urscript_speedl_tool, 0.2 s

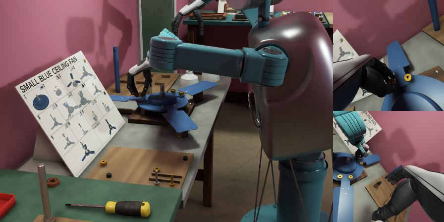R 83 344 1770, 0 100 0, -100 0 -3, 86, tips 15 -4 124, 21 97 125, 4 98 125. L -109 523 1563, 0 100 1, 100 0 4, 10, tips 15 -33 124, 24 -58 126, 6 -58 126. Base. Camera 616, -1 36 93, 100 2 0

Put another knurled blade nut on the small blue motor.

speedl(in_tool([0.000, 0.000, 0.000, 0.00, 0.00, 0.00]), a=5) # right
rq_move(24) # right
set_thumb([0.000, 0.000, 0.000]) # right
set_index([0.000, 0.000, 0.000]) # right
set_middle([0.000, 0.000, 0.000]) # right
speedl(in_tool([0.001, 0.001, 0.009, 0.00, 0.00, 0.00]), a=5) # left
rq_move(255) # left
set_thumb([0.000, 0.000, 0.000]) # left
set_index([0.000, 0.000, 0.000]) # left
set_middle([0.000, 0.000, 0.000]) # left
set_base([0.000, 0.000, 0.00])
